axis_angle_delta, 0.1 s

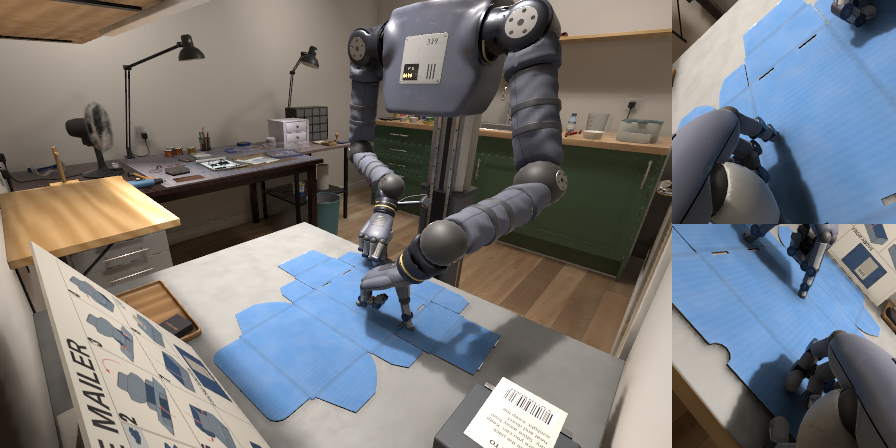R 316 54 -1, 13 5 -99, 92 36 14, 14, tips 17 26 107, 17 67 108, 6 43 74, -10 40 66, -22 39 60. L 476 196 12, 2 -1 -100, -13 99 -1, 72, tips 15 13 123, 16 -105 124, 6 -43 74, -10 -40 66, -21 -39 60. Base. Camera 931 529 440, -64 -66 -39, -72 69 0

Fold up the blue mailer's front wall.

right position: 1.1 0.1 0.9; rotation: -0.51 0.81 -0.30 0.1; gripper: 1.3; thumb: 0.0 0.0 0.0; index: 0.0 0.0 0.0; middle: 0.0 0.1 0.0; ring: 0.0 0.0 0.0; little: 0.0 0.0 0.0
left position: -0.8 0.0 -2.2; rotation: 0.15 0.65 -0.75 2.2; gripper: 5.7; thumb: -0.3 -1.8 0.4; index: 0.7 1.3 0.4; middle: 0.0 0.0 0.0; ring: 0.1 0.0 0.0; little: 0.0 0.0 0.0
base: 0.0 0.0 0.0
